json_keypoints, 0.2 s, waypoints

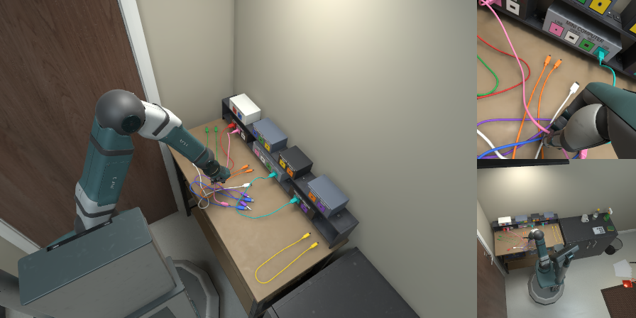R 172 -407 75, 25 27 -93, -22 -92 -33, 0, tips 14 41 125, 17 50 125, 7 45 65. Base. Camera -416 -143 977, 55 -35 -76, -51 -86 3
{"arm": {"points": [142.1, -438.9, 186.6, 174.3, -397.4, 78.3, 169.9, -415.8, 71.8], "thumb": [14.1, 40.7, 125.4], "index": [16.8, 50.0, 125.2], "middle": [6.7, 44.8, 64.8]}, "base": [0.0, 0.0, 0.000]}

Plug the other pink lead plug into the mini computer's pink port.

{"arm": {"points": [163.8, -430.7, 169.3, 195.0, -386.1, 61.9, 191.1, -404.5, 55.0], "thumb": [15.8, 51.2, 122.2], "index": [18.3, 42.1, 122.5], "middle": [6.7, 44.8, 64.5]}, "base": [-0.1, 0.0, 0.000]}
